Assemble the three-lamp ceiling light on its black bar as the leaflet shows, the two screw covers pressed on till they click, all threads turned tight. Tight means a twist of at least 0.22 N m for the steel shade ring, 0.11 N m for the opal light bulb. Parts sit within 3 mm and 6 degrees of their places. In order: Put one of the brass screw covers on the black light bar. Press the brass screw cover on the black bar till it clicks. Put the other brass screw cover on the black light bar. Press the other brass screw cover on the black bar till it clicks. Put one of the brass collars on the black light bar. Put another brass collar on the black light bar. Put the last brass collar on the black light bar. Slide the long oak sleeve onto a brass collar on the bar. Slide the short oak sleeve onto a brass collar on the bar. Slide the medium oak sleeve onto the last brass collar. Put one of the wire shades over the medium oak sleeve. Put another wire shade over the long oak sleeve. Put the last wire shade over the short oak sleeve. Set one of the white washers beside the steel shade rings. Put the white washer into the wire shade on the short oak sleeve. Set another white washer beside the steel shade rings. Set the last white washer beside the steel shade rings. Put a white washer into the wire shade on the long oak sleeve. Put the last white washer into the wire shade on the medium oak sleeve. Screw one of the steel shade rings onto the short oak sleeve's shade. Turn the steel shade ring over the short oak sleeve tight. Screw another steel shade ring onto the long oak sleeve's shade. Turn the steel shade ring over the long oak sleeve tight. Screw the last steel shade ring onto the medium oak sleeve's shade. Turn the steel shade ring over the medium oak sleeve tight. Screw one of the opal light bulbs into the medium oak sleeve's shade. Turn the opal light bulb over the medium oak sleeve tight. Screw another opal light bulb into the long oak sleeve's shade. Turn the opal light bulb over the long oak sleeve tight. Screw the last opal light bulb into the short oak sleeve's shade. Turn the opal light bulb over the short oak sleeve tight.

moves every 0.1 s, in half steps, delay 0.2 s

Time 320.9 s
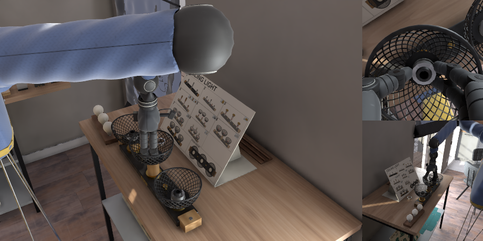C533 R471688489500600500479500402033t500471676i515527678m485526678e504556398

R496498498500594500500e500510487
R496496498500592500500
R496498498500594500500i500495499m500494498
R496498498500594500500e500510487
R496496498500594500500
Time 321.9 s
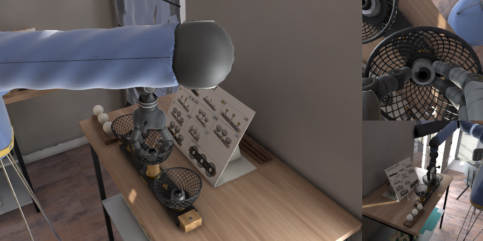C533 R471688488500600501409500542033t500470676i515526678m485525678e504560395

R493498498500594500500
R492498497501594502500
R492498497501594502500e496512490
R492498499500594500500e500504494
R493498501500592500500i500495498m500491497
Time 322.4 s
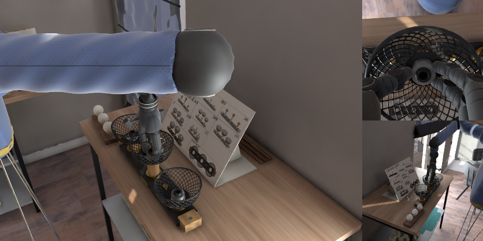C533 R471688488500600501477499597032t500472676i515526678m485527678e504563394

R493498501498594501500
R494498500500594500500e499510493
R494498500500586500500t500507498i500496499m500492498
R494496500500552500500t500502500i500499500m500497500
Rt500499500i500501500m500501500
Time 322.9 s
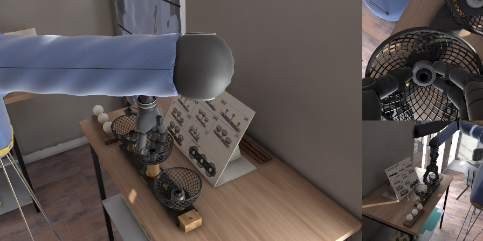C533 R470688488501600500563500577032t500473676i515526678m485528678e504565394

R496498501500502500500t500497500i500502500m500502500
R497498500500494500500t500496500i500503500m500503500
R497498500500460500500t500497500e498496494
R497498500500424500500m500501500
R498496501500410500500
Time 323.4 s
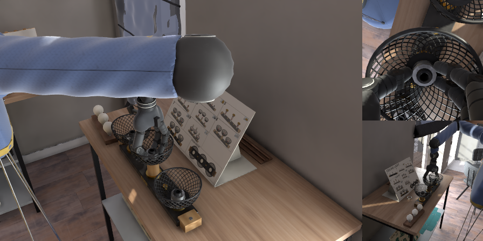C533 R470689488500600500549500587039t500469676i515530678m485532679e504565394

R500496500500406500500e498492491
R500496500500408500500
R498496501499408498500
R497498500499406498500e498494501
R497498503500408500500i500501500
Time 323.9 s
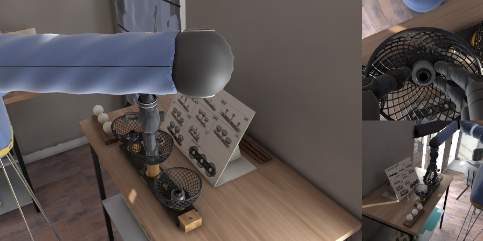C533 R471688488500600500471500596040t500468676i515530678m485532679e504563394

R498498501500408500500e499492493
R498496501502406499500t500499500
R498496504502406499500i500501500
R497498503499408498500e500494500
R497496503499406498500
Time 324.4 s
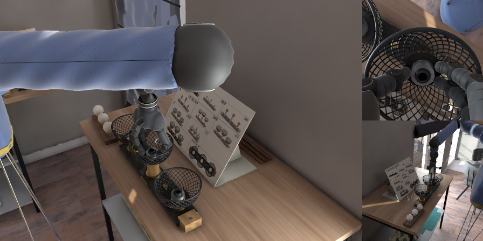C533 R471688488499600501404499529041t500467676i515531678m485532679e504561394

R497496503499406498500e500492497
R497498503500406500500
R497498503500408500500t500500501e498492501
R496498501500406500500
R496496501502408499500
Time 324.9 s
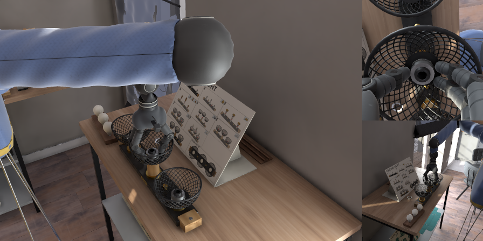C533 R471688488499600500413499450042t500467676i515531678m485532679e504558397

R496496501502408499500e497492500
R496496501499408498500
R496496501499406498500
R496498501500408500500e499494498
R497498500500408500500
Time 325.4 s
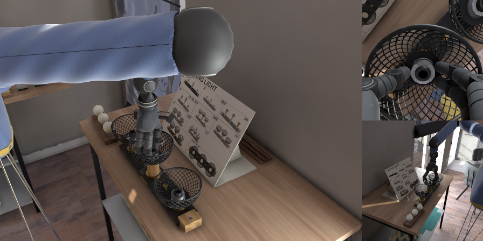C533 R470688489500600500493500400042t500467677i515531678m485532679e504556398

R496496501500406500500
R496498501500406500500e499492498
R496498501502406499500
R494496500499408498500
R496496498499408498500t500506500i500495500m500494500e499490498
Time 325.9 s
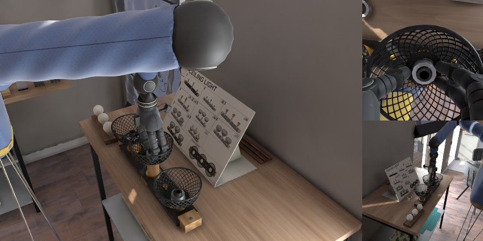C533 R470688489500600500567500426042t500467677i515531678m485532679e503553400

R497498500500406500500
R497498500500414500500t500506500i500495500m500494500
R496496501500448500500t500506500i500500499m500499500e499496496
R496496501500482500500t500502499i500498499m500498499
Rt500505498i500494498m500494498
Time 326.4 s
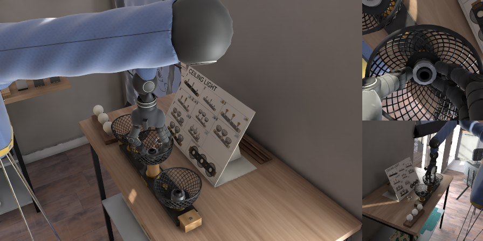C533 R470688488500600500600500493034t500473677i515530679m485527679e503550400

Rt500508497i500490498m500491497
R497496503500508500500t500509497
R495496504500540500500t500509497m500490497
R495496504500576500500t500511496i500491497e501510492
R495496504500592500500m500490497
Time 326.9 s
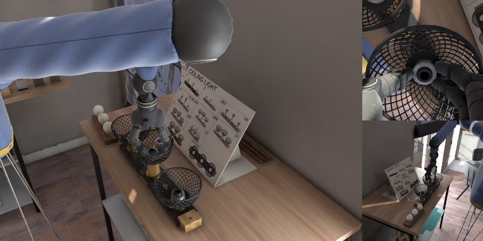C533 R470688488500600500598500482032t500474677i515529678m485527678e503551401

R495496504500594500500t500510497i500490498e501512489
R495496504500594500500i500490498
R497496503500594500500e501512489
R496496501500596500500
R496496501500596500500e499512490
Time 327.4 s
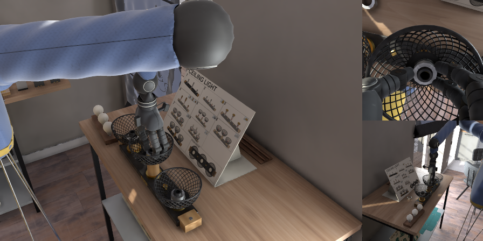C533 R470688489500600499549500413031t500474676i515529678m485527678e504553400

R497496503500594500500
R496496501500594500500e499512490
R496496501500594500500
R496498501500594500500e501512486
R496498501501594502500
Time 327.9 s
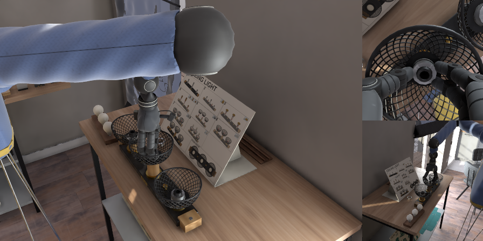C533 R471688489500600499454499411031t500474677i515529678m485526678e504556399

R496498501500596500500e500512487
R496496501500594500500
R496496501500594500500i500492498m500493498
R496498501500594500500e500512487
R496498501500594500500
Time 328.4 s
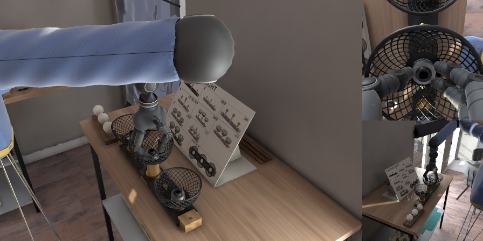C533 R471688489500600500404500472031t500473677i515528678m485525678e504559397

R496498501501594502500e498510486
R496498501501594502500
R494498500500594500500
R494498500500596500500e500512484
R494498500501594502500
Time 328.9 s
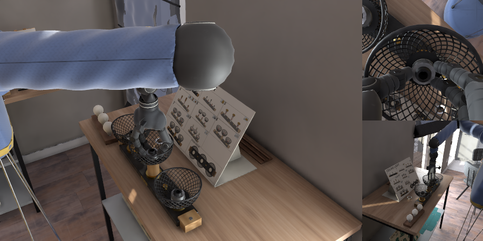C533 R471689488500600500418500557031t500472677i515527678m485524678e504562395

R494498500501594502500e497512487
R494498500500596500500
R493498501500594500500e501510489
R493498501501594502500
R493498501501594502500e498512489
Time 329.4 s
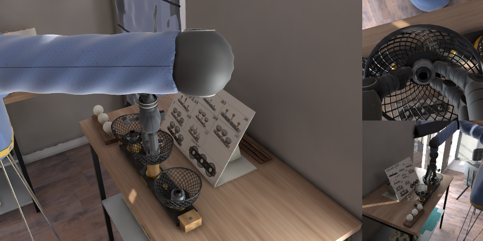C533 R471689488501600500494500600031t500472677i515528678m485524678e504563395

R493498501501596502500
R493498501500588500500t500509497i500495499m500495499
R491498502500554500500t500503499i500498499m500498499e499504498
Rt500499500i500501500m500501500e499502496
Rt500497500i500502500m500502500
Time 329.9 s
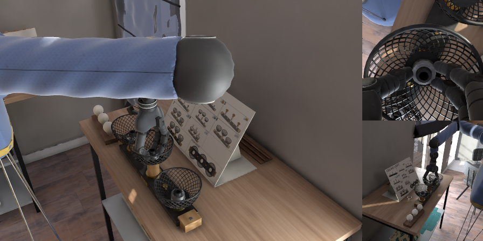C533 R471689488501600500566500575032t500472677i515529678m485526678e504565394

R494498502500494500500t500496500i500503500m500503500
R494498502500460500500t500496500i500504500m500503500
R496498501500424500500i500502500e498496494
R499498498500410500500
R500496500500406500500i500499500e498494491
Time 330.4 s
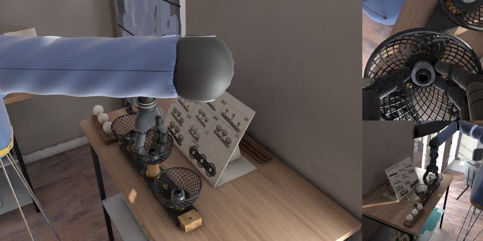C533 R470689488500600500541500591041t500468677i515532678m485530678e504565395

R500496500500406500500t500499500
R498498501499406498500m500501500e500496497
R498498501499406498500e500492497
R498498501500406500500
R498498501500408500500e497494497
